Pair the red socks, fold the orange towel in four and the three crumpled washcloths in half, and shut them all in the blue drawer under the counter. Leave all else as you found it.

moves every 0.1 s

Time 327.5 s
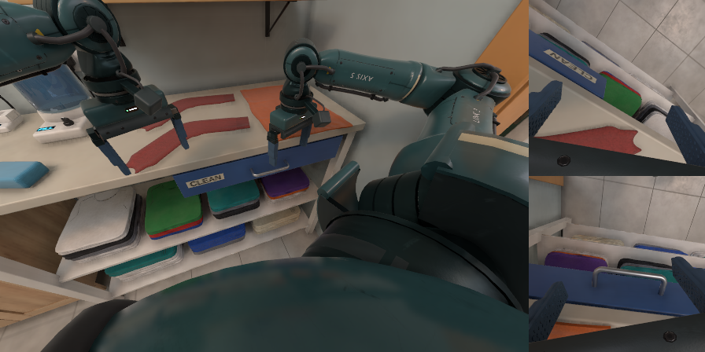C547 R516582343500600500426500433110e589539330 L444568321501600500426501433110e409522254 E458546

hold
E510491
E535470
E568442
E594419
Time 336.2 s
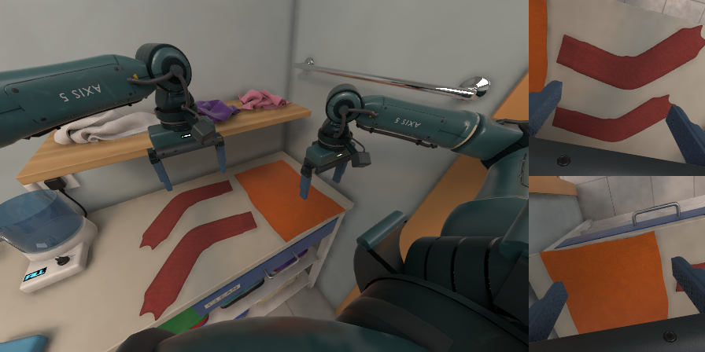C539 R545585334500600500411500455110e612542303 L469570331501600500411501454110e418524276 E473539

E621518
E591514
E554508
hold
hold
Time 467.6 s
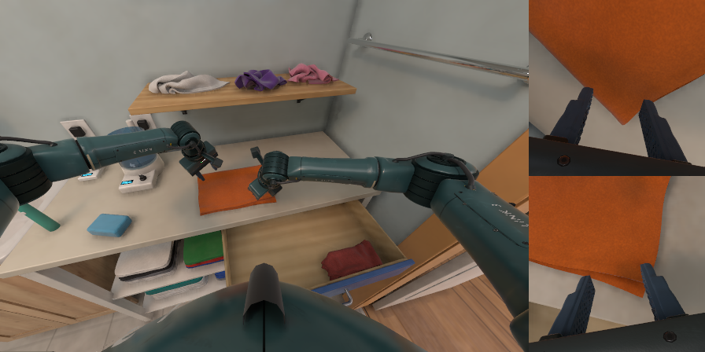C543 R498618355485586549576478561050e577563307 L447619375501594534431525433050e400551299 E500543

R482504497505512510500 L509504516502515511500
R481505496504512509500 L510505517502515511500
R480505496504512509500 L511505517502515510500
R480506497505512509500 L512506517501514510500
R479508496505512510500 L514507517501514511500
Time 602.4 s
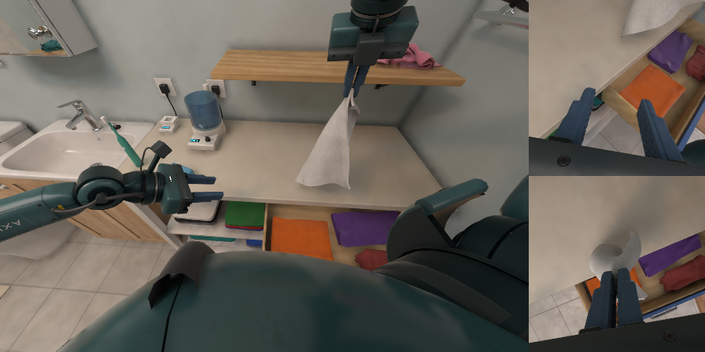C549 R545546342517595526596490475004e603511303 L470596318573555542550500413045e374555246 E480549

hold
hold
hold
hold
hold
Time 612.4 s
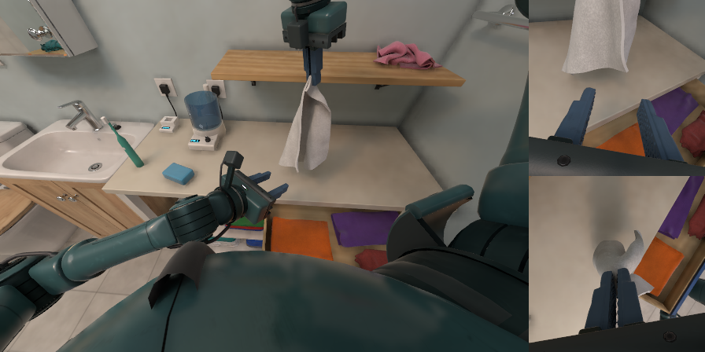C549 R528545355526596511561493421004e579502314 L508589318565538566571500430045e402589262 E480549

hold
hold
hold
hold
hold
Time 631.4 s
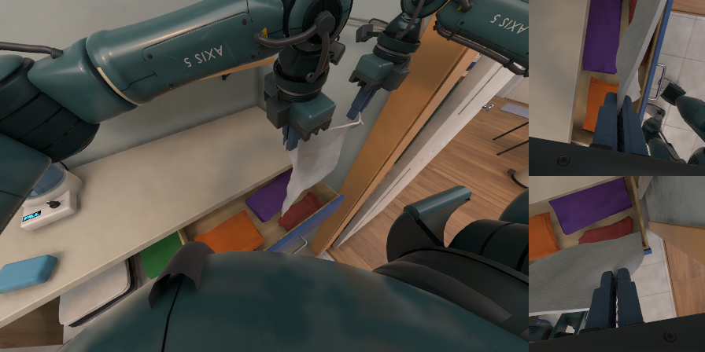C549 R554563348487599508583507555004e615529297 L513564321505597524554517418003e439529291 E480549

R499504500 L499504500
R498509501499500500500 L498509500501500500500e494498499
R496514502 L497514500501500499500e490495498
R495518503499499501500 L496518501502500499500
R495520503499499501500 L495519501502500499500
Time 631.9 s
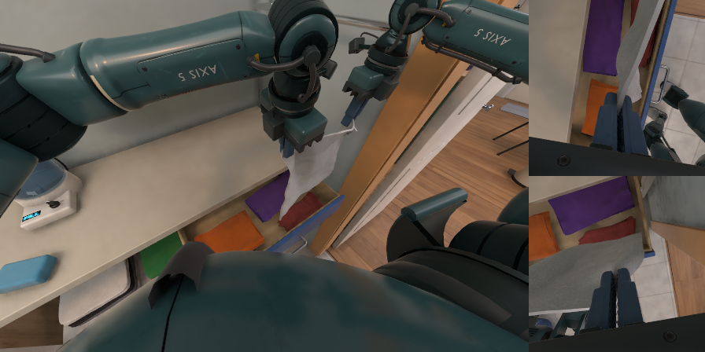C549 R552569348486599506583508556004e614530297 L512570321506596526555519419003e436528290 E480549

R496520503498499501500 L495520501501500498500
R495519503498499501500 L495520502501500498500
R494519504 L495520503502500499500
R495520504499499500500 L496519503502500499500
R495519504498499501500 L495519503
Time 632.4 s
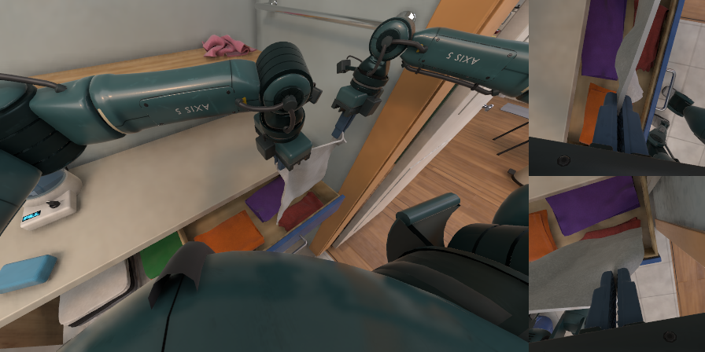C549 R549579350485599503582510557004e613531300 L509580322509595529556519419003e431534291 E480549

R495519504 L495519503502500499500
R495519504498499501500 L496519504502500499500
R496519504 L496519504502500499500
R496519505499499500500e494498507 L496519504501500499500
R496520505499499500500 L496519505501500499500
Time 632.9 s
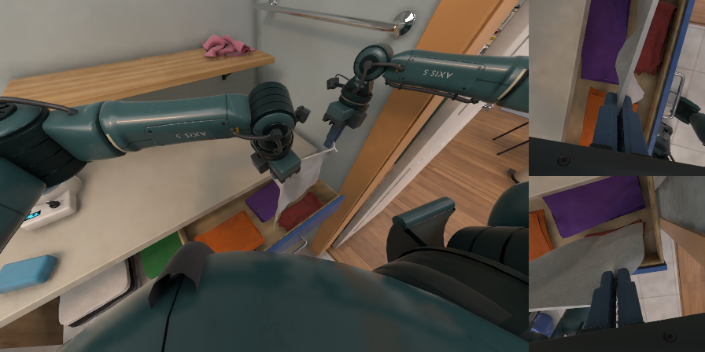C549 R547589353484599500581513558004e611532303 L507590324510594531557520420003e428540291 E480549

R495519505 L496519505501500499500
R496519505 L496519505
R496519506 L496519506
R496519506 L496519506
R496519506 L495518507
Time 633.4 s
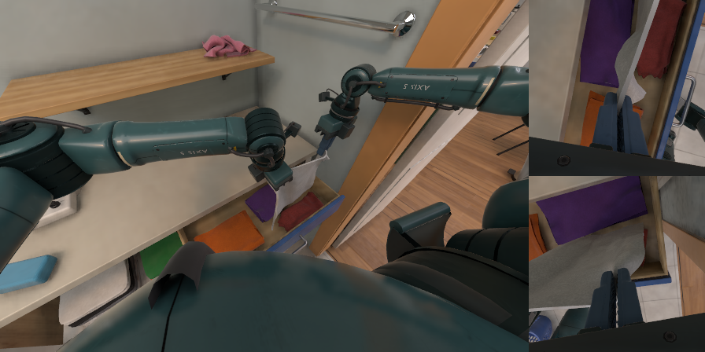C549 R544599356484599499580513558004e608533306 L505601327511594532557521420003e426545290 E480549

R494517508 L494517508
R492515510 L492515511
R490512513 L491512513
R490510514 L489510514
R489508515 L489508515
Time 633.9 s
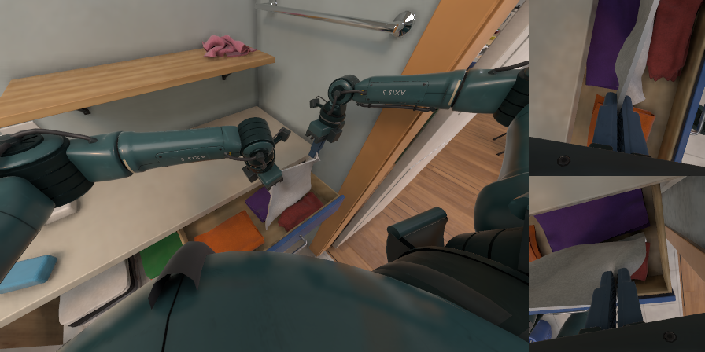C549 R540606362484599499580513558004e602534312 L500608333511594532557521420003e424549290 E480549

R489508515e484499513 L489508515
R489508515e483499513 L489508515501500500500
R489508515e483499512 L489508515502500501500
R489509514 L489509515
R489509515 L489509515502500502500
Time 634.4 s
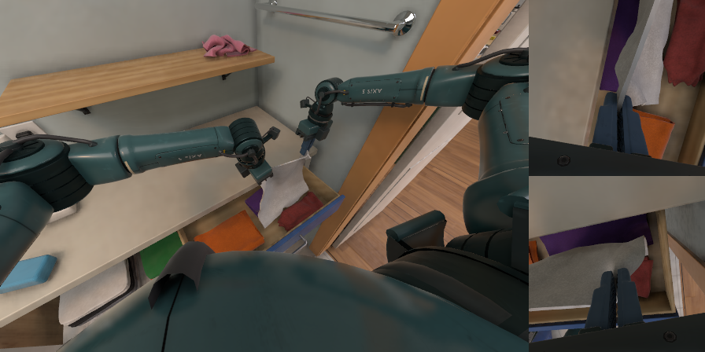C549 R534611370484599499580513558004e593534319 L495612342510594534557522421003e423551289 E480549

R490510514 L489510514503500502500
R490511513 L491510513504500502500
R492511511 L492511511504500502500
R493510509 L493510509503500503500
R495508507 L495508507502500502500
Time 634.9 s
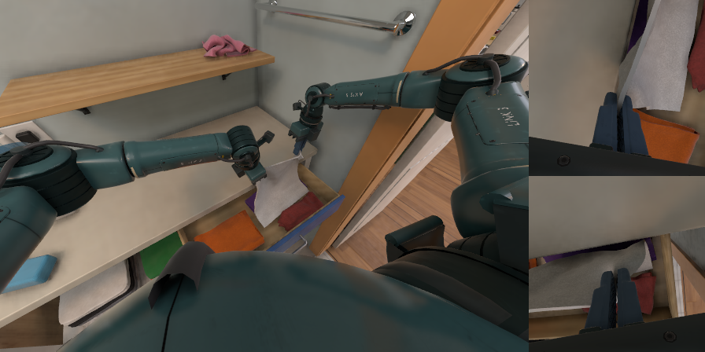C549 R530616376484599499580513558004e585537323 L490617347506592539556529422003e423553289 E480549

R497506505 L497505505502500502500
L499503502
hold
R500500500
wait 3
R501500500
hold
R501500500
hold
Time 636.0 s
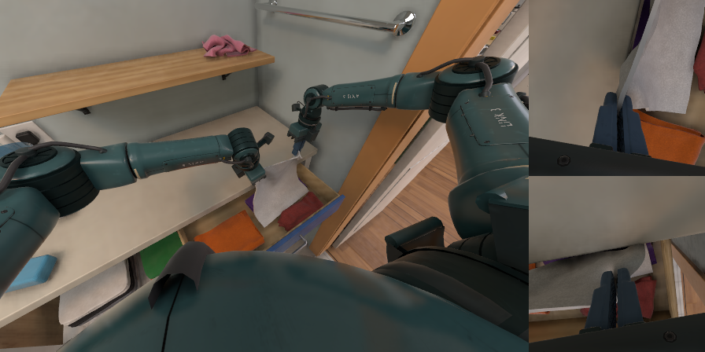C549 R530617377484599499580513558004e584538324 L490618348505592540556531423003e423554289 E480549

hold
R500503499 L499504500
R500507499 L499508500
R499512499500499500500 L499512499501499500500
R498514499501498500500 L499514499
R498515499 L499516498500499500500
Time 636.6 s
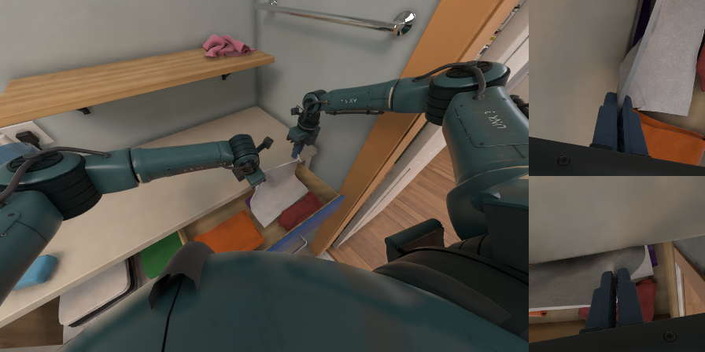C549 R529621376484599500580513559004e583540325 L489623348505591541556531423003e423556288 E480549

R499515498501499500500 L499516498500499500500
R499516499501499500500 L500515498
R499515499502499500500 L500515498501499500500
R499515499502499500500 L500515497501498501500
R499515498502499500500 L500515496501498501500
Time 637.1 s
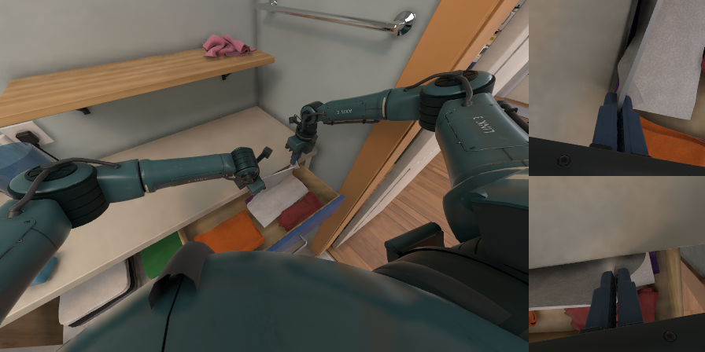C549 R529629376485599502579511561004e582543325 L489631347503591541558531425003e424561288 E480549

R499515498503498500500 L501515496502499502500
R499515497503498500500 L501515496502499502500
R500514498504499500500 L502514495502498502500
R500514498504499500500 L503513494502498502500
R501514497503499500500 L504513493502498503500
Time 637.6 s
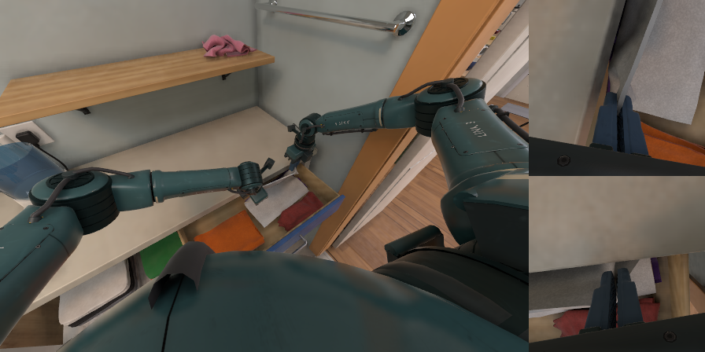C549 R528637375485599507577507563004e582546325 L490638344499590544559535428003e427565287 E480549

R501513496503499501500 L504513493502498503500
R502512496504499501500e501501500 L504512492502498503500
R502512495504498501500 L504511492502499503500
R502511494503499501500 L504512491501499503500
R503511494503499500500e507507496 L504512491501498503500
